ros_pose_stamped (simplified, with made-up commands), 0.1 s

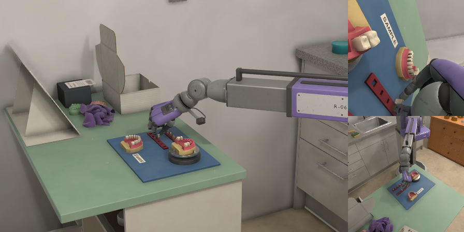R 715 -446 44, 11 -56 -82, 98 19 0, 0, tips 15 40 123, 19 59 121, 6 37 87, -9 31 78, -19 32 70. Base. Camera 889 1336 812, -12 -92 -37, -99 14 -2
pose: {position: {x: 0.7145, y: -0.4456, z: 0.0444}, orientation: {x: 0.608, y: 0.735, z: -0.190, w: 0.231}}
gripper: {position: 0.0000}
thumb: {thumb_x: 0.0150, thumb_y: 0.0396, thumb_z: 0.1228}
index: {index_x: 0.0187, index_y: 0.0594, index_z: 0.1215}
middle: {middle_x: 0.0061, middle_y: 0.0369, middle_z: 0.0872}
ring: {ring_x: -0.0090, ring_y: 0.0314, ring_z: 0.0780}
little: {little_x: -0.0187, little_y: 0.0322, little_z: 0.0703}
base: {forward: 0.0000, left: 0.0000, turn_left: 0.000}

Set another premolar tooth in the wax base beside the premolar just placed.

pose: {position: {x: 0.7122, y: -0.4428, z: 0.0624}, orientation: {x: 0.597, y: 0.745, z: -0.187, w: 0.234}}
thumb: {thumb_x: 0.0155, thumb_y: 0.0468, thumb_z: 0.1204}
index: {index_x: 0.0184, index_y: 0.0556, index_z: 0.1204}
middle: {middle_x: 0.0062, middle_y: 0.0363, middle_z: 0.0861}
ring: {ring_x: -0.0091, ring_y: 0.0312, ring_z: 0.0774}
little: {little_x: -0.0174, little_y: 0.0329, little_z: 0.0704}
base: {forward: -0.0002, left: 0.0001, turn_left: 0.000}
